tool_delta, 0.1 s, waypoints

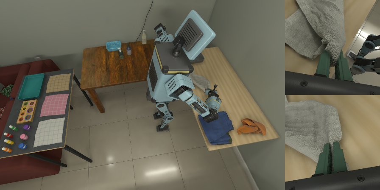R 676 1355 949, 18 59 79, 98 -2 -21, 5. L 420 1337 1259, 38 70 -61, -85 0 -53, 11. Base. Camera 2207, -3 83 55, 100 4 0

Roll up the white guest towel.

R494498500497497502500 L498504504499500501495 B500500500
